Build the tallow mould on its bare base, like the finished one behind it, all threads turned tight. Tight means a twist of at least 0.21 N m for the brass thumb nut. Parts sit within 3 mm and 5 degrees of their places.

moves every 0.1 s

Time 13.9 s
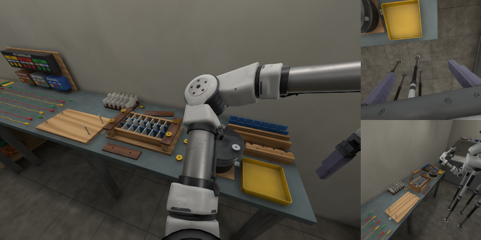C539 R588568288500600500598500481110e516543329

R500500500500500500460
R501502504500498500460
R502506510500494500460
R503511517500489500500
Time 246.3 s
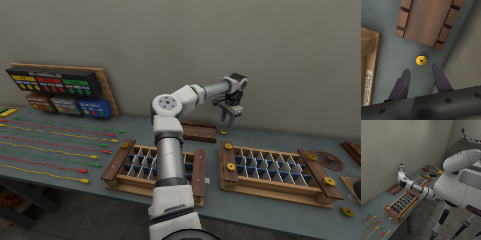C539 R560620390500600499462501592044e489560335

R500533502
R500526501
R500521500
R500518500
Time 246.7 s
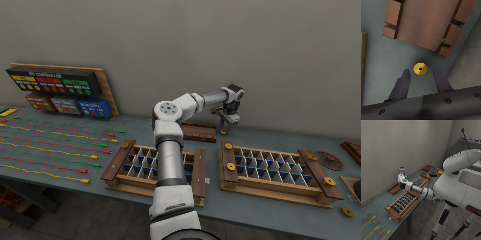C539 R560632391500600499462501592044e489566336

R500515500
R500509500
hold
hold
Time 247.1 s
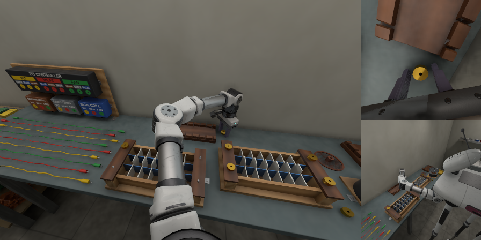C539 R560636391500600499462501592044e489568336

hold
R500500500500500500460
R500500500500500500460
R500500500500500500460
hold
R500500500500500500460
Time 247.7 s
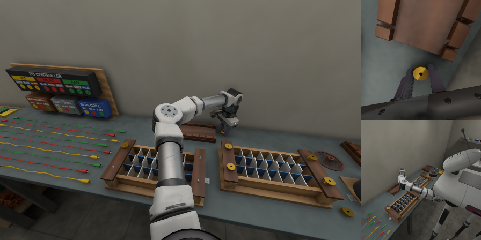C539 R560636391500600499462501592029e489568336

R500500500500500500471
hold
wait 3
R500489500
R500478500
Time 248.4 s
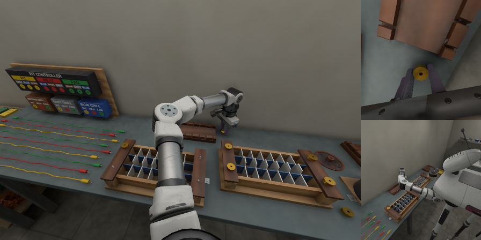C539 R560634391500600499462501592029e489567336

R500464500
R500456499
R499449500500499500500
R496448498500497500500
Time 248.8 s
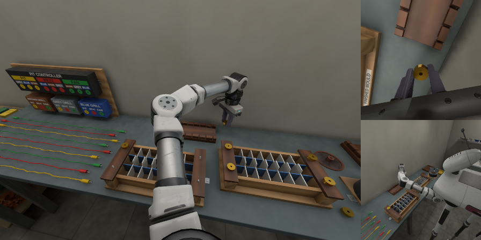C539 R560615391500600499461501592029e489559335

R485459492500492500500
R472474485499486500500
R464489482499482500500
R463497481499481500500
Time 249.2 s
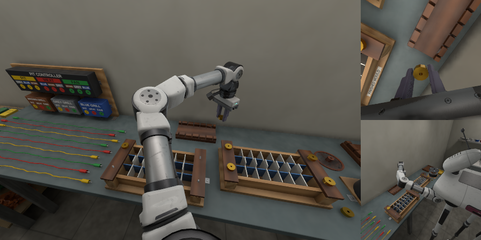C539 R550605386501600499446501584029e479551330

R464501480499481501500
R464501480500481501500e463498484
R463501481500481500500e462505484
R462501481500481500500e463504482
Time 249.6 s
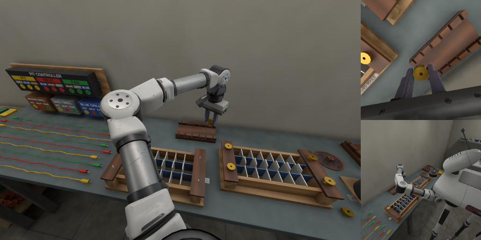C539 R533606377500600500423500563029e463550323

R463501481499481500500e466497478
R464501481499481500500e468494476
R463501481499480500500e468499476
R463501481500480500500e467509477
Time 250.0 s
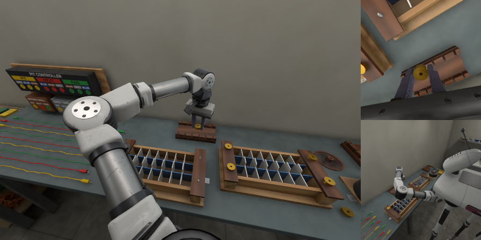C539 R518606369500600499408501539029e449549314

R463501480500481500500e469509475
R463500480500481500500e472502472
R463500481499481500500
R463501481499481500500
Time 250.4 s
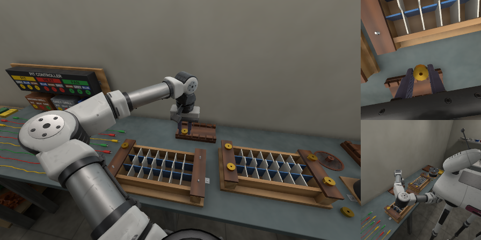C539 R504606362501600500401501516029e437551302

R463501481499481501500
R464500481500481501500
R464500481500481500500
R463500481500481500500
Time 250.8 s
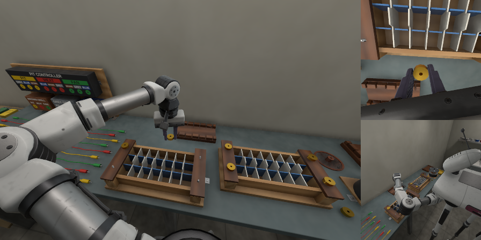C539 R487606353501600500401501484029e428549288

R463501481500481500500
R463501480500481500500
R463500480499481500500
R463500481499481500500
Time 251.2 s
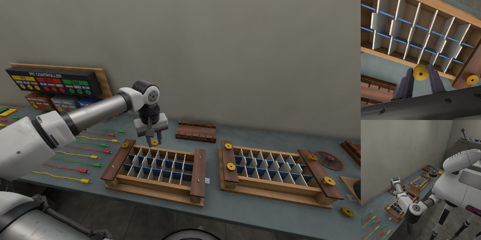C539 R472606345501600500409501458029e422548272

R463500481500481501500
R463501481500481501500
R463500481500481500500
R463500481500481500500e496503466
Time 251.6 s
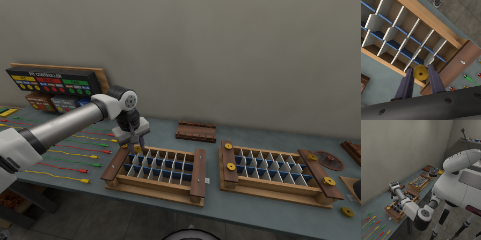C539 R456607337501600500424501435029e419547256

R463500481500481500500
R464501481500481500500
R466501482500482500500
R469500484500483500500
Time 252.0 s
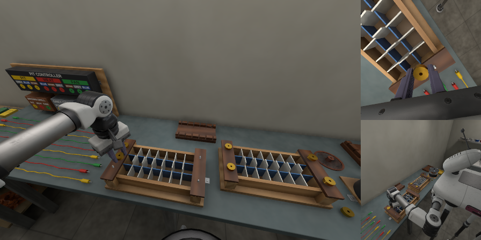C539 R443607330501600500442501419029e418548243

R475500487499487501500
R482500491499491501500
R491500496500495500500
R497500499
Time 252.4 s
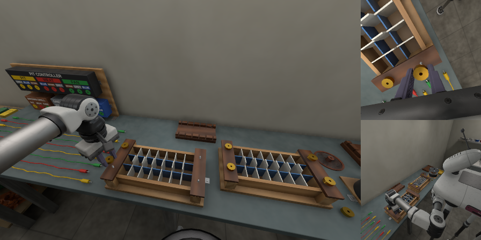C539 R435607326501600500455500411029e419548237

R500500500
hold
R500501500
R500508500
R500514500500500501500
R500515500
